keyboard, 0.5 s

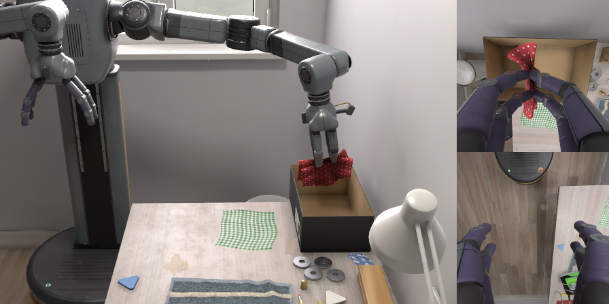R -458 589 1460, 0 100 0, 100 0 1, 151, tips 22 -87 176, 22 87 176, -22 87 176, -22 -87 176. L 274 735 1489, 16 99 2, 1 2 -100, 0, tips 22 1 175, 22 -17 176, -22 -8 176, -22 9 176. Camera 1687, 0 43 90, 100 1 0

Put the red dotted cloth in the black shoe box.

L> d7 f93 w1
